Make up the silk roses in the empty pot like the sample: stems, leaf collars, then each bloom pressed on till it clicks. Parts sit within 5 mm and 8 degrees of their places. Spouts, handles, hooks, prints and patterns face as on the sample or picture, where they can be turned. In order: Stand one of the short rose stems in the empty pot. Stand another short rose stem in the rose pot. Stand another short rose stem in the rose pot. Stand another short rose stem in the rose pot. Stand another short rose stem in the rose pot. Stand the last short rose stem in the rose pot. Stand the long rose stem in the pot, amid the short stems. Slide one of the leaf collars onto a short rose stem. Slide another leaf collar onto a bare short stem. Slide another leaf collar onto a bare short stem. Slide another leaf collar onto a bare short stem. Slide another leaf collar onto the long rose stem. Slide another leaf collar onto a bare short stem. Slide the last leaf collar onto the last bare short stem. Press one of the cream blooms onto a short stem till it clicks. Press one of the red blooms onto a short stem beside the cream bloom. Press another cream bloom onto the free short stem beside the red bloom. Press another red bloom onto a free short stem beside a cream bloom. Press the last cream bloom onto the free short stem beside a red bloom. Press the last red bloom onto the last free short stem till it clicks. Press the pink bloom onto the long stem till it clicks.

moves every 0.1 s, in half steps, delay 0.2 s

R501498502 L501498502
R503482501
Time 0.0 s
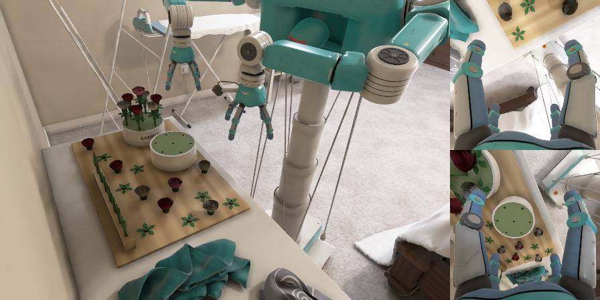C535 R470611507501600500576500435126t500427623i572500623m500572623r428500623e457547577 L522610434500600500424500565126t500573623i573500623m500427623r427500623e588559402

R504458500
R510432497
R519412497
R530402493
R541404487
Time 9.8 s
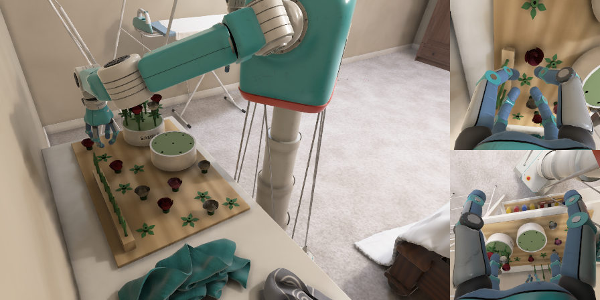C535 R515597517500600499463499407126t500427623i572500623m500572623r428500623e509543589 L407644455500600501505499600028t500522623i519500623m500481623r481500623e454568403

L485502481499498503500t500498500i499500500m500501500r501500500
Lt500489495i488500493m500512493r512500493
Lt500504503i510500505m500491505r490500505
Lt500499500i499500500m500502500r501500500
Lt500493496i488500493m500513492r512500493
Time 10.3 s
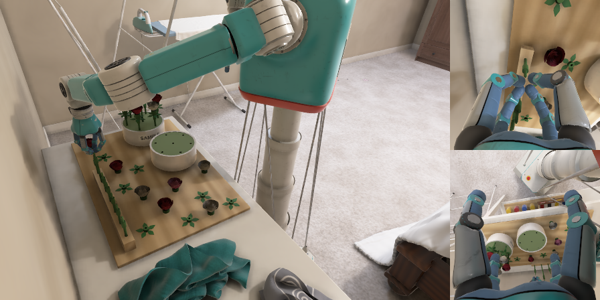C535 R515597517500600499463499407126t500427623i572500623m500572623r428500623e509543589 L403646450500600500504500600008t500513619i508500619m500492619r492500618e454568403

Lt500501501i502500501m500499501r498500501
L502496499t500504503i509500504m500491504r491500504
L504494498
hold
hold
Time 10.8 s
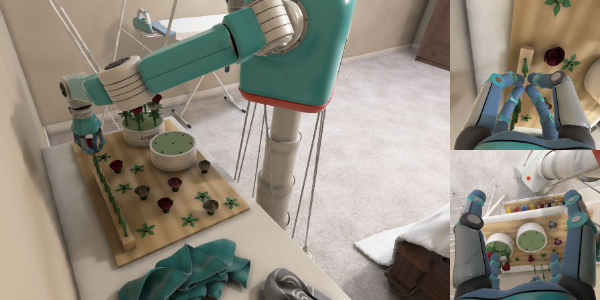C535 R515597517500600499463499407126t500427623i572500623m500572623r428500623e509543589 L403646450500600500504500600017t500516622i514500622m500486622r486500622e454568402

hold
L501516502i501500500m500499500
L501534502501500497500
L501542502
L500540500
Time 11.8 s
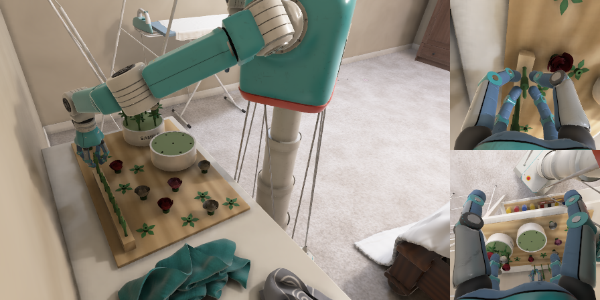C535 R515597517500600499463499407126t500427623i572500623m500572623r428500623e509543589 L403658450501600501504499600021t500517623i517500623m500483623r483500623e455574409

L502496499t500496500i496500500m500504500r504500500
Lm500505500
Lt500495500i495500500m500505500r505500500
Lt500495500i495500500m500505500r505500500
Lt500496500i495500500m500505500r505500500
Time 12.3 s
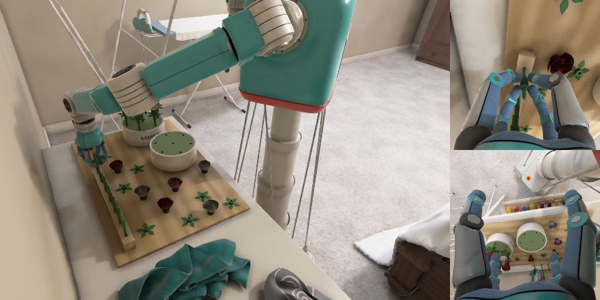C535 R515597517500600499463499407126t500427623i572500623m500572623r428500623e509543589 L403658450501600501504499600013t500513623i514500623m500487623r487500623e455574409

Lt500495500i495500500m500506500r505500500
Lt500498498i496500497m500505497r504500497
Lt500493496i489500494m500511493r510500494
Lt500489493i484500490m500517489r516500490
hold
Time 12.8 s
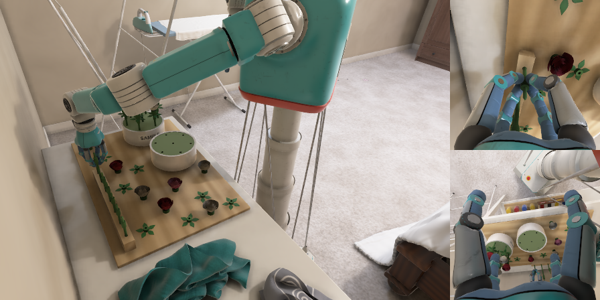C535 R515597517500600499463499407126t500427623i572500623m500572623r428500623e509543589 L403657450501600501504499600008t500511623i511500623m500489623r489500623e455574408

L502496499
L502488499i485500491r515500491
L502478499
L503466501
L503456501
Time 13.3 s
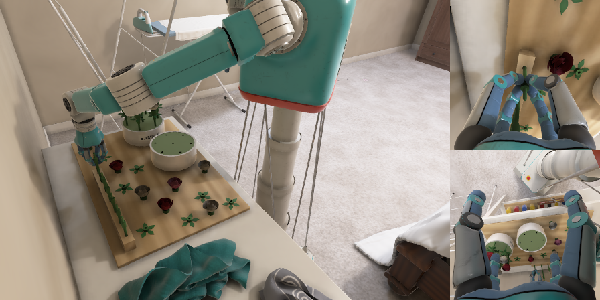C535 R515597517500600499463499407126t500427623i572500623m500572623r428500623e509543589 L403656450501600501504499600007t500510623i510500623m500490623r490500623e455573407

L500450500
L504450503
L520450516
L539450534
L558458553e499494494
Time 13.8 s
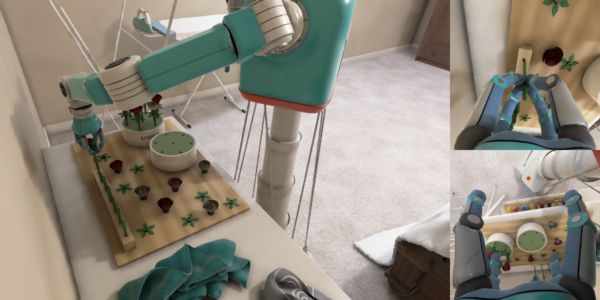C535 R515597517500600499463499407126t500427623i572500623m500572623r428500623e509543589 L405643452501600501504499600007t500510623i510500623m500490623r490500623e453567402

L570468567
L578478574
L579482575500502500500
L579484575
L578486574
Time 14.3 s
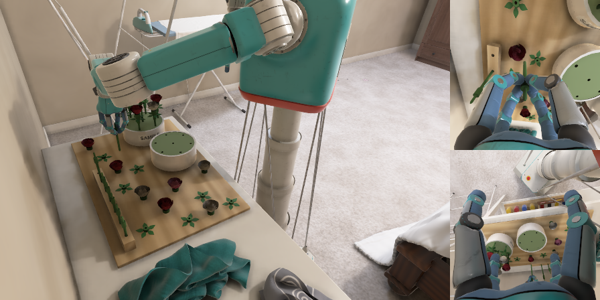C535 R515597517500600499463499407126t500427623i572500623m500572623r428500623e509543589 L423636470500600501505499600007t500510623i510500623m500490623r490500623e453567404

L580490573
L580494573500502500500
L577496570
L569498565
L557502551
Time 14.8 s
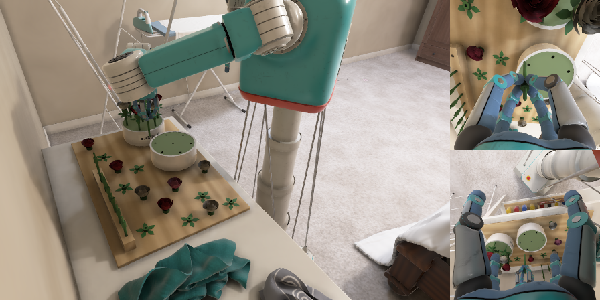C535 R515597517500600499463499407126t500427623i572500623m500572623r428500623e509543589 L443634488500600500506500600007t500510623i510500623m500490623r490500623e452569414

L540504535
L520502516
L507498505
hold
hold
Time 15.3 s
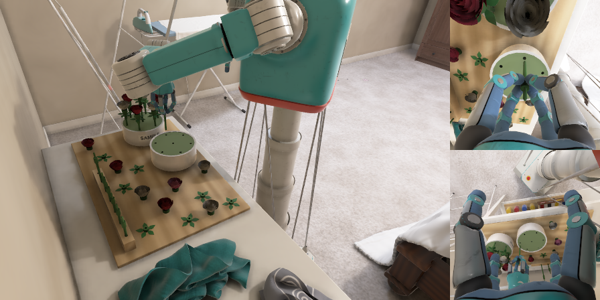C535 R515597517500600499463499407126t500427623i572500623m500572623r428500623e509543589 L453635498500600500506500600007t500510623i510500623m500490623r490500623e453572425

L500510500499502498500
L497522499
L499524498499500498500
L502518499
L502516499
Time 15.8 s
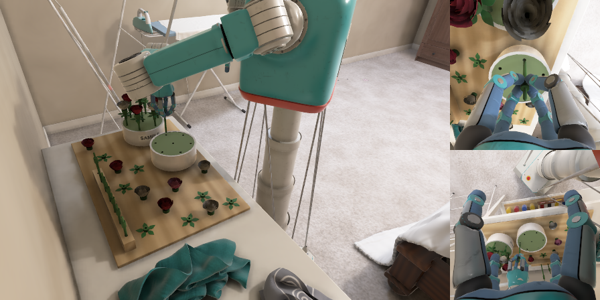C535 R515597517500600499463499407126t500427623i572500623m500572623r428500623e509543589 L453639498502600500506500600007t500510623i510500623m500490623r490500623e454574426

L502514499
L502508499
hold
L500498500
hold
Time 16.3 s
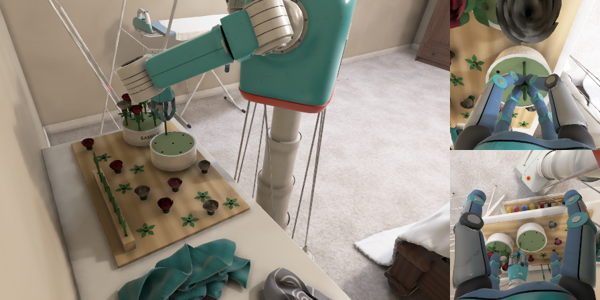C535 R515597517500600499463499407126t500427623i572500623m500572623r428500623e509543589 L453642498502600500506500600007t500510623i510500623m500490623r490500623e455575426

L502498499
L502508499
L502518499
L502526499
L502530499
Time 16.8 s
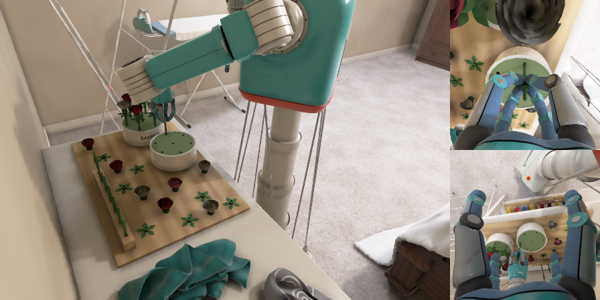C535 R515597517500600499463499407126t500427623i572500623m500572623r428500623e509543589 L453644498502600500506500600007t500510623i510500623m500490623r490500623e456577427

L502524499
L502514499t500492496i489501494m500512493r511501494
L502504499t500497499i496500498m500504498r504500498
L502500499t500501500i501500500m500499500r499500500
Lt500502500i502500500m500498500r498500500
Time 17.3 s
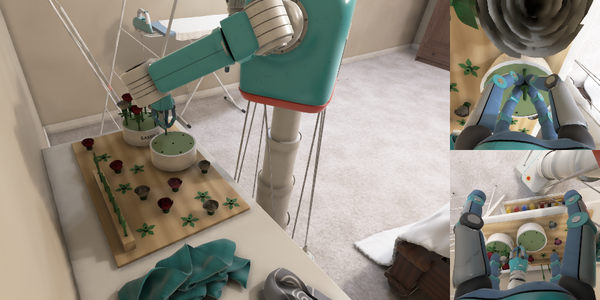C535 R515597517500600499463499407126t500427623i572500623m500572623r428500623e509543589 L453650498502600500506500600007t500510623i511500623m500490623r490500623e457579427

Lt500503500i503500500m500497500r497500500
Lt500504500i504500500m500496500r496500500
Lt500505500i504500500m500495500r495500500
Lt500503500
Lt500502500i502500500
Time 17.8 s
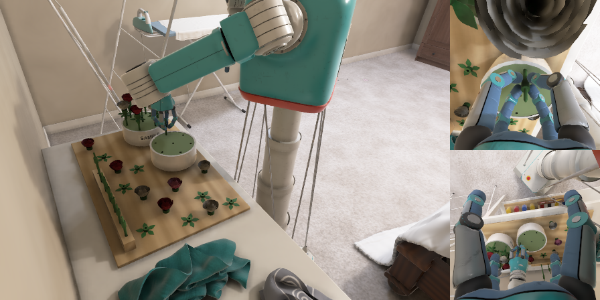C535 R515597517500600499463499407126t500427623i572500623m500572623r428500623e509543589 L453650498502600500506500600016t500515623i515500623m500485623r485500623e457579427

hold
hold
L502488499
L502476499
L500464500
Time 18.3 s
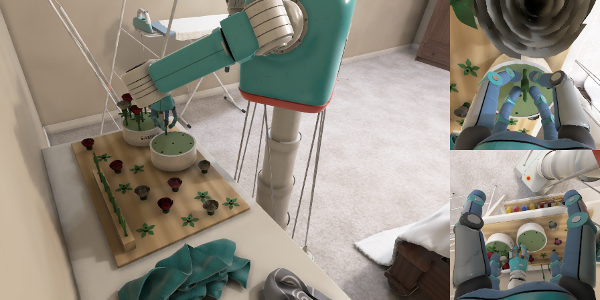C535 R515597517500600499463499407126t500427623i572500623m500572623r428500623e509543589 L453650498502600500506500600021t500517623i517500623m500483623r483500623e457579427

L499454498
L494440485
L487432471
L471438447
L463448427
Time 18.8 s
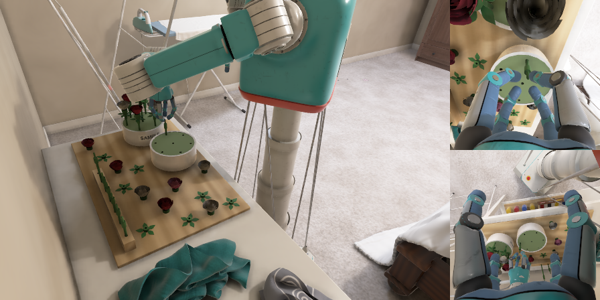C535 R515597517500600499463499407126t500427623i572500623m500572623r428500623e509543589 L451636495502600500506500600021t500517623i517500623m500483623r483500623e453572423

L458462414500498500500
L456476410
L453486409
L453492409
L453498409501498502500
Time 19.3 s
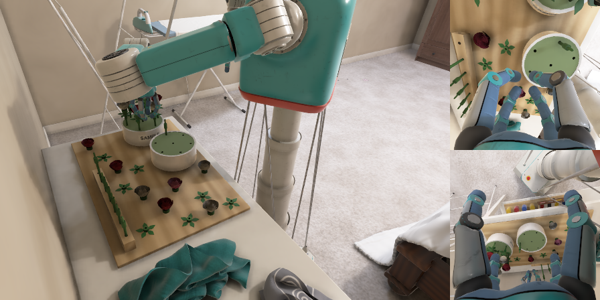C535 R515597517500600499463499407126t500427623i572500623m500572623r428500623e509543589 L439628472501600500505500600021t500517623i517500623m500483623r483500623e453564401

L453504409
L454510411
L454516411
L455526413
L456534415
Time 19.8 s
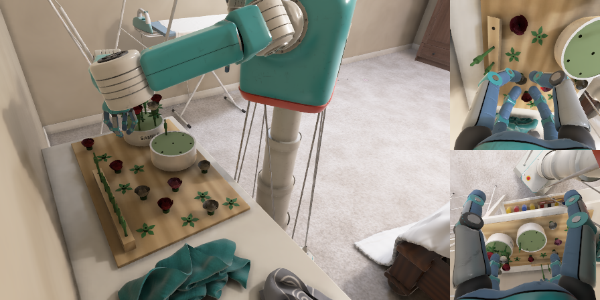C535 R515597517500600499463499407126t500427623i572500623m500572623r428500623e509543589 L426630448501600501504499600021t500517623i517500623m500483623r483500623e458559384

L462544425
L469552439501498502500
L481550460
L491538480
L499520494498500501500
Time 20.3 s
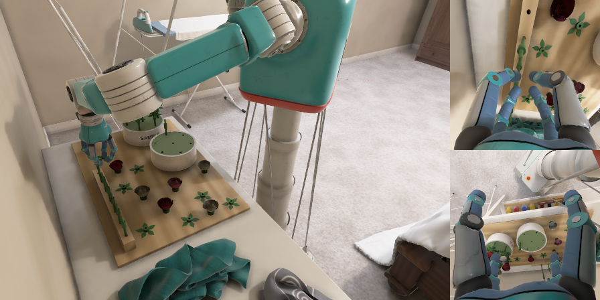C535 R515597517500600499463499407126t500427623i572500623m500572623r428500623e509543589 L416643430501600501504499600021t500517623i517500623m500483623r483500623e462563379

hold
hold
hold
L502516499
L502534499
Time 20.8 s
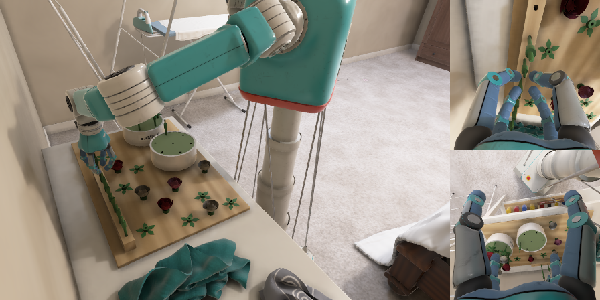C535 R515597517500600499463499407126t500427623i572500623m500572623r428500623e509543589 L416646429500600500503500600021t500517623i517500623m500483623r483500623e462564380

L502542499
L502540499
L502532499
L500520500
hold
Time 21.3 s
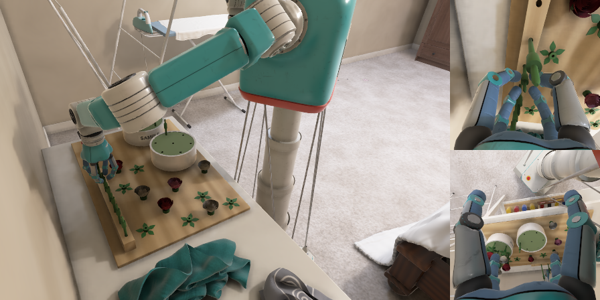C535 R515597517500600499463499407126t500427623i572500623m500572623r428500623e509543589 L416656429500600500504500600021t500517623i517500623m500483623r483500623e462570383

L502500499
Lt500496500i496500500m500504500r504500500
Lt500495500m500505500
Lt500495500i495500500m500505500r505500500
Lt500495500i495500500m500506500r505500500
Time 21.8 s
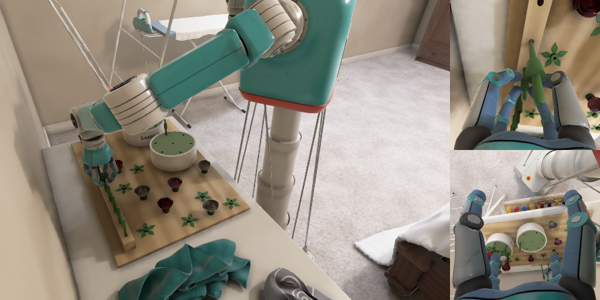C535 R515597517500600499463499407126t500427623i572500623m500572623r428500623e509543589 L416658429500600500504500600016t500514623i515500623m500485623r485500623e462571383

Lt500495500i495500500m500506500r505500500
Lt500495500i495500500m500504500r505500500
Lt500498498i496500498m500505497r503500498
Lt500494496i490500494m500511493r510500494
Lt500490493i484500490m500517489r515500490
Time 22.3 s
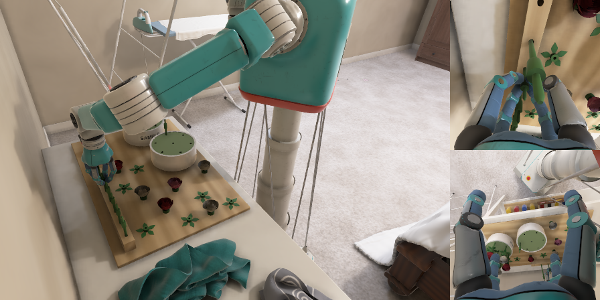C535 R515597517500600499463499407126t500427623i572500623m500572623r428500623e509543589 L416658429500600500503500600009t500510624i511500624m500488625r489500624e462570383

Lt500488493i484500489m500517489r516500490
L502496499i484500491
L502488499t500489494m500516491r515500491
L502478499
L500466500
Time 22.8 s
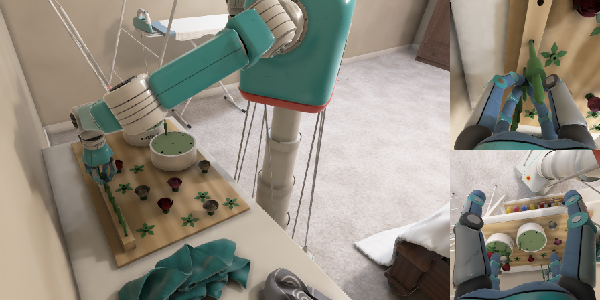C535 R515597517500600499463499407126t500427623i572500623m500572623r428500623e509543589 L416657429500600500503500600006t500510623i510500623m500490623r490500622e462570383

L501458502
L503450501
L504448503
L512450518
L521454539
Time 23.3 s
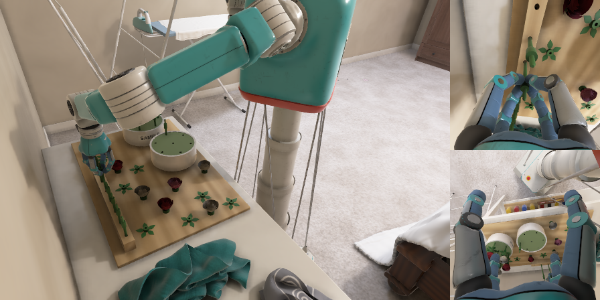C535 R515597517500600499463499407126t500427623i572500623m500572623r428500623e509543589 L416646429500600500503500600006t500510623i510500623m500490623r490500622e462564380

L532460560
L542468577
L546474584
L549480587
L548484585
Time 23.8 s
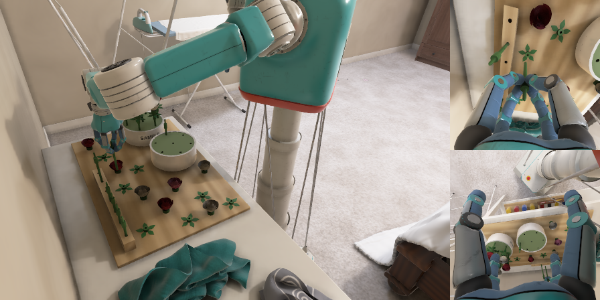C535 R515597517500600499463499407126t500427623i572500623m500572623r428500623e509543589 L425637446500600500504500600006t500510623i510500623m500490623r490500622e459562384

L549488587500502500500
L548492588
L547494586
L545496583
L542500573
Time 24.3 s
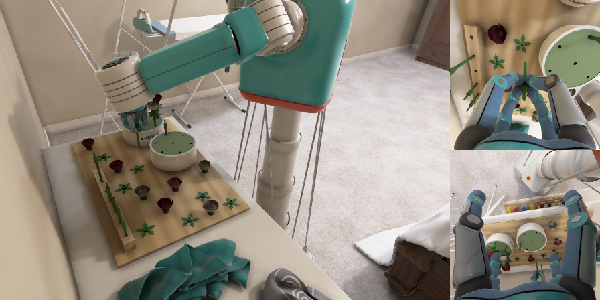C535 R515597517500600499463499407126t500427623i572500623m500572623r428500623e509543589 L438634470500600500504500600006t500510623i510500623m500490623r490500622e454567400

L532504555
L524504540
L510502519
hold
L502498499
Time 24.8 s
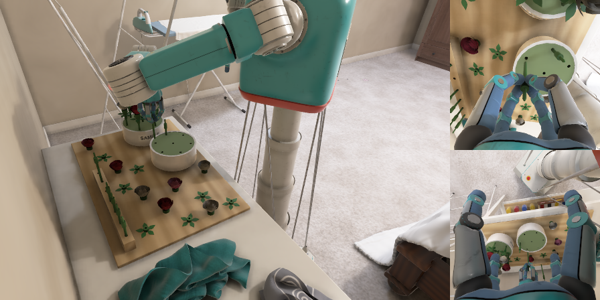C535 R515597517500600499463499407126t500427623i572500623m500572623r428500623e509543589 L445635484500600500504500600006t500510623i510500623m500490623r490500622e453571412

hold
hold
L502508499
L503518501499502503500
L503520501
L502516499
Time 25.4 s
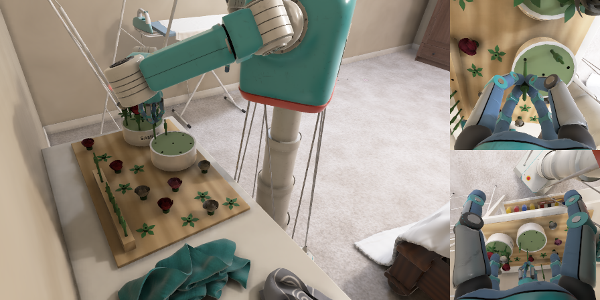C535 R515597517500600499463499407126t500427623i572500623m500572623r428500623e509543589 L445638484499600500505500600006t500510623i510500623m500490623r490500622e453572412

L502516499i484500490r515500492
L502516499
L502508499
hold
L502498499
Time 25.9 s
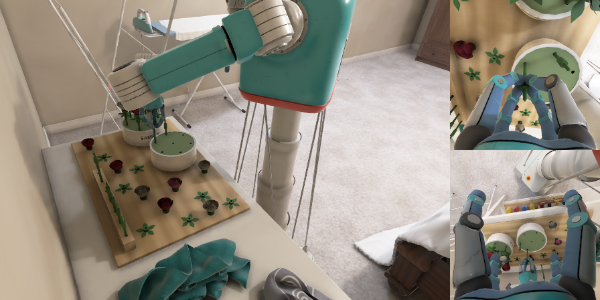C535 R515597517500600499463499407126t500427623i572500623m500572623r428500623e509543589 L445642484499600500505500600006t500510623i510500623m500490623r490500623e454574413

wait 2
L502508499
L502518499
L502526499
L502528499
L502524499
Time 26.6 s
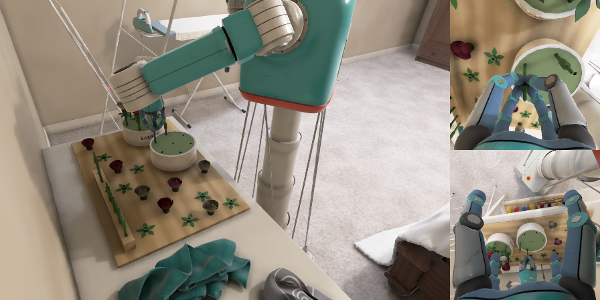C535 R515597517500600499463499407126t500427623i572500623m500572623r428500623e509543589 L445645484499600500505500600006t500510623i510500623m500490623r490500623e455576414

L502514499t500492496i488500493m500512494r512500494
L502506499t500497499i496500498m500504498r504500498
Lt500501500i501500500m500499500r499500500
Lt500502500i502500500m500498500r498500500
Lt500503500i503500500m500497500r497500500
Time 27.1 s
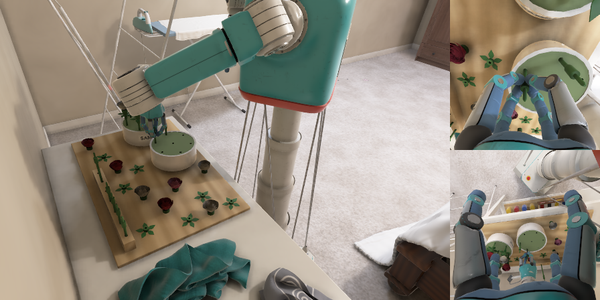C535 R515597517500600499463499407126t500427623i572500623m500572623r428500623e509543589 L445650484499600500505500600009t500511623i511500623m500488623r488500623e456577414

Lt500504500i504500500m500496500r496500500
Lt500505500i505500500m500496500r495500500
hold
Lm500498500
Lr499500500
L500496500
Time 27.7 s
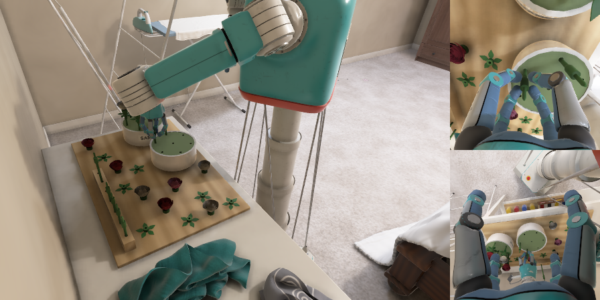C535 R515597517500600499463499407126t500427623i572500623m500572623r428500623e509543589 L445650484499600500505500600019t500517623i516500623m500484623r483500623e456578414

L501488502
L503476501
L502464499
L500456496
L493448479
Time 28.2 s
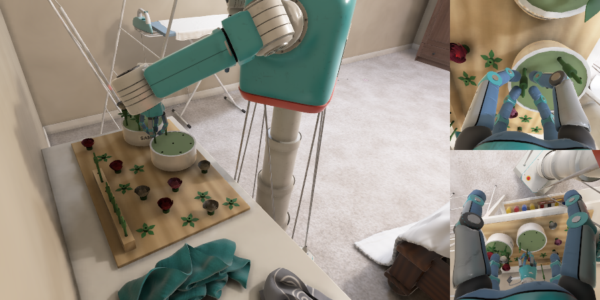C535 R515597517500600499463499407126t500427623i572500623m500572623r428500623e509543589 L446647484499600500505500600020t500517623i517500623m500483623r483500623e455576414

L485448456500498500500
L476464426
L469484405
L466498395
L465506394502498499500
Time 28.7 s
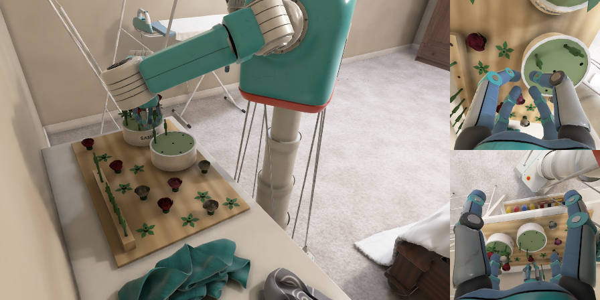C535 R515597517500600499463499407126t500427623i572500623m500572623r428500623e509543589 L441637472499600500504500600020t500517623i517500623m500483623r483500623e455568399

L467512397
L466516395499498498500
L465518398
L464518399500498500500
L467520402
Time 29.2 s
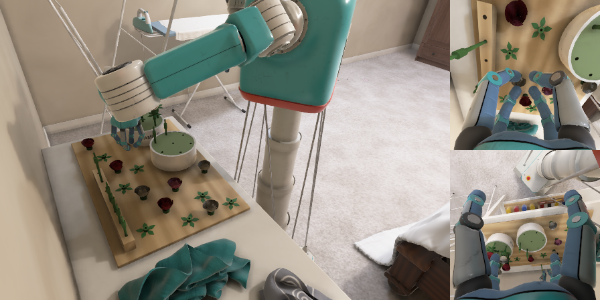C535 R515597517500600499463499407126t500427623i572500623m500572623r428500623e509543589 L431640444500600500503500600020t500517623i517500623m500483623r483500623e462562379

L471520409
L477516428
L485510451
L491504475
hold
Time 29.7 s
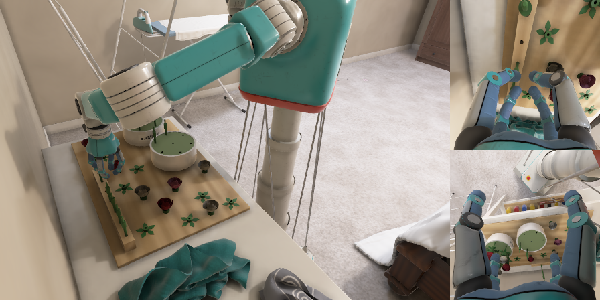C535 R515597517500600499463499407126t500427623i572500623m500572623r428500623e509543589 L423645420500600501502499600020t500517623i517500623m500483623r483500623e467560371

hold
hold
hold
L504516500500498500500
L504534500
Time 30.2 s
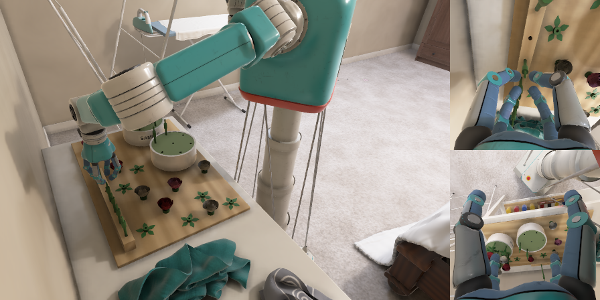C535 R515597517500600499463499407126t500427623i572500623m500572623r428500623e509543589 L422646418500600500502500600020t500517623i517500623m500483623r483500623e467560371

L502542499
L502540499
L502530499
L502518499
L502508499
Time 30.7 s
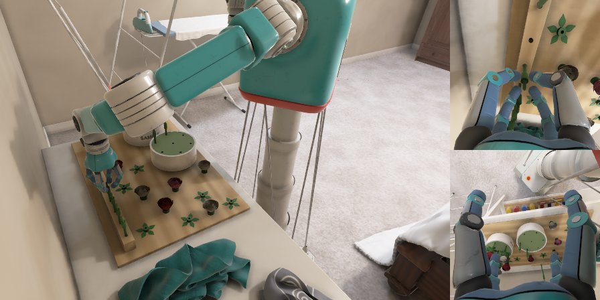C535 R515597517500600499463499407126t500427623i572500623m500572623r428500623e509543589 L423656418500600500501500600020t500517623i517500623m500483623r483500623e467566373

hold
hold
Lt500496500i496500500m500505500r504500500
Lt500495500i495500500r505500500
Lt500495500i495500500m500506500
